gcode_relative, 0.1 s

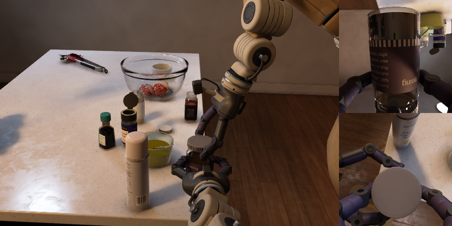R 361 -179 161, 40 9 -91, 20 -98 0, 49, tips 0 -33 145, 0 33 146. L 363 -174 128, 9 -99 -15, 100 9 0, 54, tips 0 36 146, 0 -35 146. Camera 386 536 581, 6 -90 -43, -100 -7 1

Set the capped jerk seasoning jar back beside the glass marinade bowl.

T1 G91 G1 X0.0 Y0.0 Z0.0 A0.0 B0.0 C0.0 S33.1
T1 M100 (thumb) 0.0 1.3 -1.2
T1 M100 (index) 0.0 -2.4 -2.1
T2 G91 G1 X0.0 Y0.0 Z0.0 A0.0 B0.0 C0.0 S39.2
